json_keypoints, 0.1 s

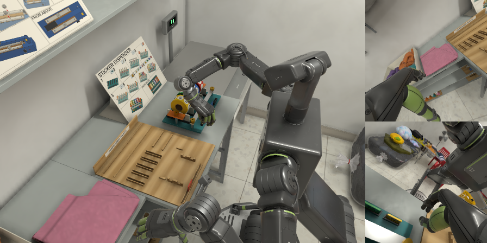R 353 -203 865, -5 2 -100, -99 14 5, 16, tips 15 31 124, 24 62 125, 6 62 125, -10 40 66, -21 39 59. L 311 440 1020, -1 0 -100, -100 0 1, 96, tips 15 12 123, 21 -106 124, 4 -106 125, -13 -107 122, -28 -104 102. Base. Camera 147 783 1792, 23 -70 -68, -95 -31 0
{"right": {"points": [358.9, -204.3, 984.7, 370.8, -205.0, 863.9, 335.0, -200.0, 865.8], "thumb": [15.3, 31.0, 124.1], "index": [23.7, 61.8, 125.0], "middle": [6.1, 62.5, 125.2], "ring": [-9.8, 40.1, 66.0], "little": [-21.1, 39.3, 59.5]}, "left": {"points": [312.0, 440.0, 1139.7, 252.7, 439.7, 1020.3, 368.7, 439.7, 1019.0], "thumb": [15.1, 12.0, 123.1], "index": [21.1, -105.7, 124.2], "middle": [4.0, -106.2, 125.3], "ring": [-12.6, -106.9, 121.5], "little": [-28.2, -104.4, 102.2]}, "base": [0.0, 0.0, 0.000]}

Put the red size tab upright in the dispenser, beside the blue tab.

{"right": {"points": [354.2, -152.6, 983.1, 367.3, -153.1, 862.4, 330.8, -148.4, 864.0], "thumb": [15.3, 30.3, 124.9], "index": [23.8, 61.9, 125.0], "middle": [6.1, 61.8, 125.1], "ring": [-9.9, 40.1, 65.7], "little": [-21.6, 39.5, 59.2]}, "left": {"points": [312.1, 440.2, 1139.6, 252.8, 440.1, 1020.2, 368.8, 440.0, 1019.0]}, "base": [0.2, -0.1, 0.000]}
